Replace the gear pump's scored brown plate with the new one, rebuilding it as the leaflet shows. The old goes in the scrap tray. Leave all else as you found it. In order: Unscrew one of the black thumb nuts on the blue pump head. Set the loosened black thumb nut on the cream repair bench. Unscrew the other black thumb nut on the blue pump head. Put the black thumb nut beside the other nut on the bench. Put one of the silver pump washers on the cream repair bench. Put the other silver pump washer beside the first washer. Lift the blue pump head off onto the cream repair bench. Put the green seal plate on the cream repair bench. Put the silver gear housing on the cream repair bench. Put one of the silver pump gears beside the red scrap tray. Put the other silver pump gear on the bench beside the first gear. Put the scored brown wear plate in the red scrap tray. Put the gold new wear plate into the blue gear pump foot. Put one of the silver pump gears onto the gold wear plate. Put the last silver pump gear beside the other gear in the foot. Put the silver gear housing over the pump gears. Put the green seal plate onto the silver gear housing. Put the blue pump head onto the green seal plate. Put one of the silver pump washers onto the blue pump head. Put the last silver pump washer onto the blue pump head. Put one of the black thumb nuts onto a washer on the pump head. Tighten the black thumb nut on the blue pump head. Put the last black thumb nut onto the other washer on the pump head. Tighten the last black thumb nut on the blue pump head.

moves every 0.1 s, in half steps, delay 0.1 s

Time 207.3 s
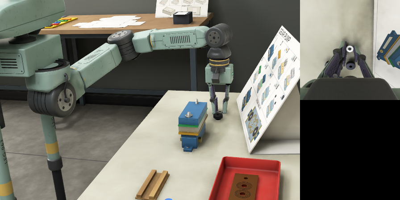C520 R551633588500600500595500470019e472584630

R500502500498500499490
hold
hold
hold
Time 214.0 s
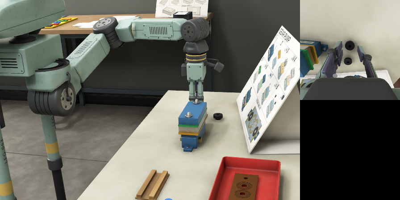C520 R532625580500600500522500598042e459572634

hold
R500514500
R500526500
R500532500
R500526500
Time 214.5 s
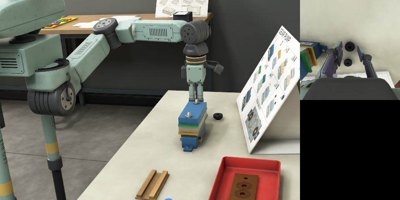C520 R532629580500600500522500598042e459574634

R498516499
hold
R500500500
R500498500500500500481
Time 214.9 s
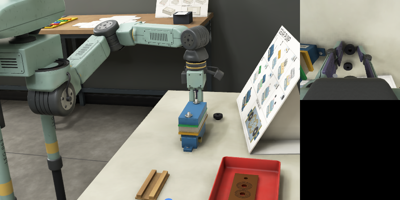C520 R531632580500600500522500598042e459575635

hold
R500500500
hold
hold
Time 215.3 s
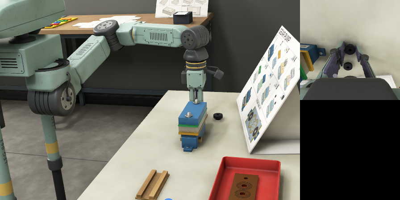C520 R531632580500600500522500598029e459575635

hold
R500500500500500500491
hold
hold
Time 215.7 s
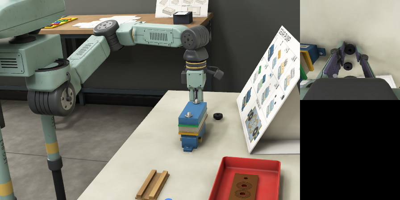C520 R531632580500600500522500598028e459575635

hold
R502478501
R502452501
R500422500
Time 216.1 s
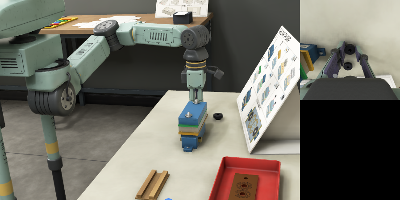C520 R532630580500600500522500598028e459575634

R500404497500496500500
R499398492500474500500e509472482
R496404482500452503500e520488483
R491422458500436503500e530490477
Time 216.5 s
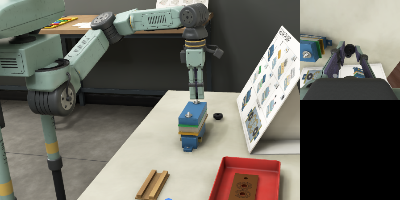C520 R531612579501600500515500599028e459568631

R486442432502432501500e536488472
R482468414500430500500e534484468
R479486407499430502500e539490467
R479496404499430502500e535482463
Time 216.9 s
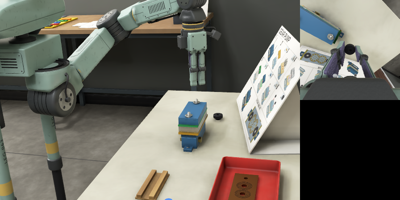C520 R529599567500600500468500595028e465565626

R482498404500430500500e528470459
R480500403500430500500e532480457
R480500403497430500500e543496455
R480504406497430500500e546502455
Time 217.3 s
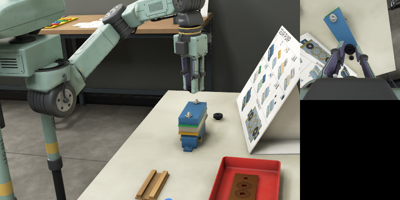C520 R524599544500600501422500562028e475561615

R481506411500432500500e547506453
R486520435500444500500e534506468
R492532464500458500500e515504486
R497524490497478500500
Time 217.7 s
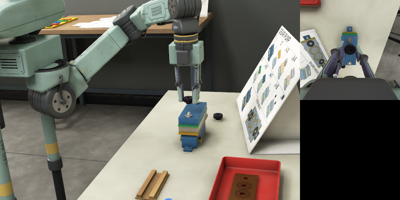C520 R521600529500600501404500526028e482561608

hold
hold
hold
R500500500500496500500
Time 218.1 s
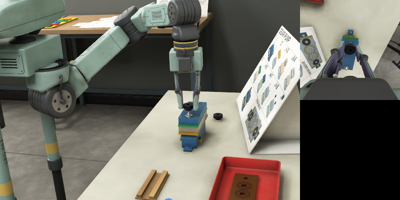C520 R520604528500600500401500517028e482561608

R501504498500486500500
R501506498500484500500
R500508500
R500510500
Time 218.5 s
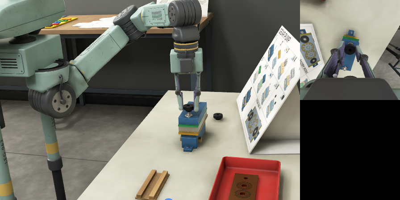C520 R520605528500600500400500509028e481561608

R500510500
R500508500
hold
hold
R500502500500546500500
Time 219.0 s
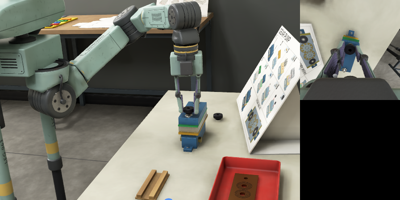C520 R520606528500600500400500509028e482561608

R502502501500592500500
R502502501500614500500
R502502501501614498500e530550497
R502502501501616498500
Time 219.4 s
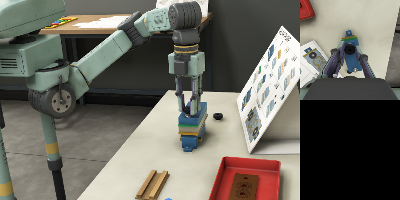C520 R520606528500600500418500557028e485567608

R502502501500614500500e511520498
R502502501500612500500e504510501
R502502501498614499500e500502500
R500502500500614500500e496496502
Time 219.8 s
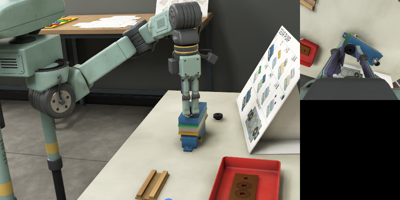C520 R520606528500600500497500600028e489573608

R500502500500616500500e500500500
R501502498498616499500e502504501
R501502498498614499500e502504501
R501502498498614499500e496496502
